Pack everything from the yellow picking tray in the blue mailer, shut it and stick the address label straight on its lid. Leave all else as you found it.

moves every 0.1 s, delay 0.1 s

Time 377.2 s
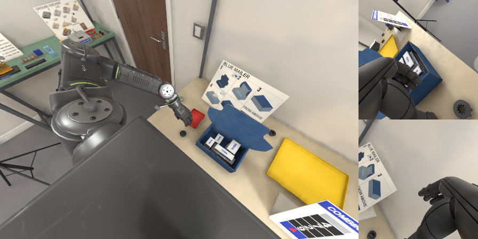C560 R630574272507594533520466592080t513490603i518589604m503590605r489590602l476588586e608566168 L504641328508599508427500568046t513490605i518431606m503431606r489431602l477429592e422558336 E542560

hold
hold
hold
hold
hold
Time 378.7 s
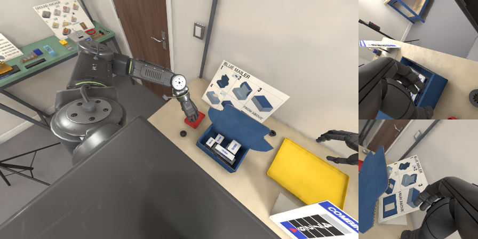C560 R608595276499598519474481595039t513514605i518566606m503566605r490564602l478567593e608574173 L515636333518598509464498593030t513482604i517439605m503440605r489439602l477436592e434561342 E542560

R461538505492477498500t500501500i500496500m500496500r500497500l499503498 L519491508504522497500
R461538505492476498500t500502500m500495500l500500499 L519491508504522496500e528500509
R462537505492476498500t500501500i500499500m500500501l500497500 L518491509504523496500
R466535506493476497500t501515497i500493498m500498499 L518492509504523497500
R473533507493477497500t500499500i500499500m500498500l500499500e502508529 L518492509504522497500
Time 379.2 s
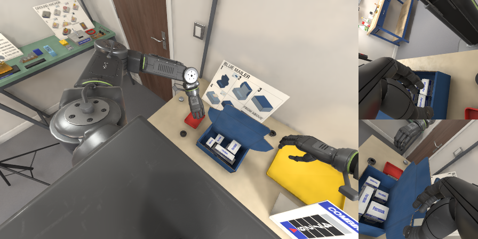C560 R592612278498600508442493581021t513526603i518558604m503562605r490562602l477563592e607583183 L523632337526596507496494600030t513482604i517439606m503440605r489439602l477437592e445561345 E542560

R482529508493477497500t499496501i500501501m500498500l500499500e507498530 L519492508504522497500
R490524507494477497500i500503501e509491530 L518492508504522497500
R497517505498477497500e509487524 L519492508504522497500e532495505
R500510503502477497500e509486519 L519492508504523497500e533491504
R502506502504476497500t500499500e507487515 L519492508504523497500e535488504
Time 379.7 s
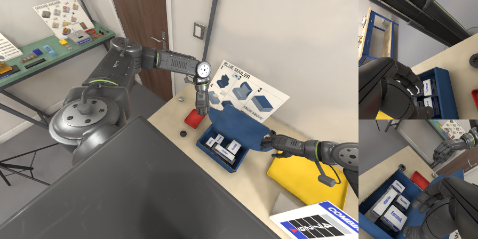C560 R589620280501600502420499560029t512519605i518560605m503561605r490561602l477563592e610580194 L531629340531595503525489596030t513482604i517439606m503440605r489439602l477437592e458560347 E542560

R503505501505476496500e507487514 L518491508504522497500e535486502
R504504501506476496500e506485514 L518491509504522497500e535485501
R504504502506477497500e507484514 L518491508504522497500e534485499
R504503502506477497500e506483515 L516492508504519497500e531486499
R505503502506476497500e506483517 L513494506503516498500e526487498
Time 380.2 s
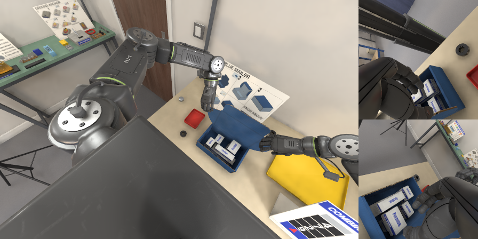C560 R591622282504599512403500525030t512518605i518560605m503561605r490561602l477563592e613574199 L540626344536593496556482581030t513482604i517439606m503440605r489439602l477437592e471554348 E542560

R506503502506476496500e505482517 L508496504e518491498
R507503502506476496500e505481518 L503497501501505499500
R508502502505476496500e503482519
R508502502505476497500e503482519
R509502502505477497500e502482520
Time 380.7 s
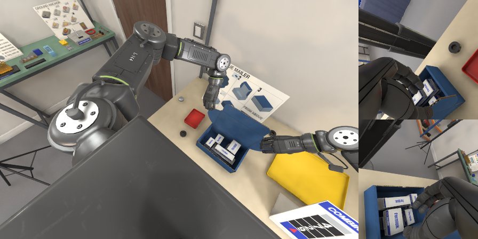C560 R594624283503598521400504493030t512518605i518560605m503561605r490561602l477563592e615566206 L541625345537593495561480577030t513482604i517439606m503440605r489439602l477437592e475552347 E542560

R510502502506477497500e502481520
R511501503506476496500e500481520
R512501503506476496500e500481521
R512501503505476496500e498482522
R513501502505477496500e498482521
